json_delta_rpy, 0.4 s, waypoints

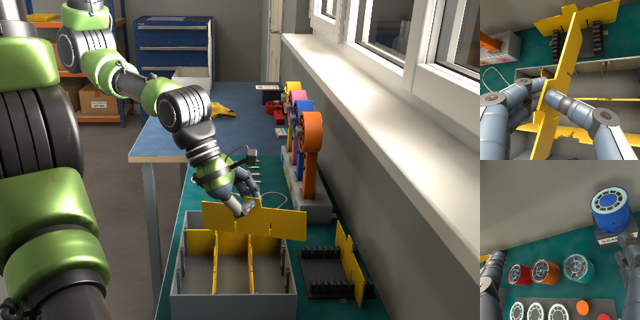R 469 -439 199, 77 31 -55, 6 -90 -43, 126, tips 0 -75 146, 12 74 147, -12 74 147. L 377 38 174, 56 29 -77, -6 -92 -39, 0, tips 0 -8 136, 12 -20 145, -12 -20 145. Base. Camera 335 -695 592, 2 92 -40, 100 -2 1

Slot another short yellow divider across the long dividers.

{"right": {"position": {"x": 0.2, "y": -0.5, "z": -0.5}, "rotation": {"roll": 0.0, "pitch": -0.1, "yaw": 0.0}, "index": {"index_x": 0.0, "index_y": -0.1, "index_z": 0.0}, "middle": {"middle_x": 0.0, "middle_y": -0.1, "middle_z": 0.0}}, "left": {"position": {"x": -33.4, "y": -1.0, "z": -8.5}, "rotation": {"roll": -1.3, "pitch": 0.0, "yaw": 18.2}, "thumb": {"thumb_x": 0.0, "thumb_y": -10.4, "thumb_z": -6.5}, "index": {"index_x": 0.0, "index_y": 15.4, "index_z": -6.3}, "middle": {"middle_x": 0.0, "middle_y": 15.1, "middle_z": -6.2}}, "base": {"forward": 0.0, "left": 0.1, "turn_left": 0.0}}
